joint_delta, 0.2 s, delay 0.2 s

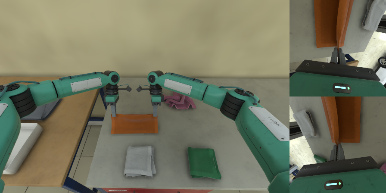R joints 71 16 -86 70 95 -99 -37, 578 -60 882, -47 0 -88, 88 1 -47, 3. L joints 77 30 -96 77 102 -94 -43, 575 173 884, -47 -1 -88, -88 0 47, 4. Torso joints 690. Base. Head 0 46. Camera 138 0 1482, 69 0 -72, 0 -100 0

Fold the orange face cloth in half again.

R484418496298530437392499 L469417497312538422405499 B500500500
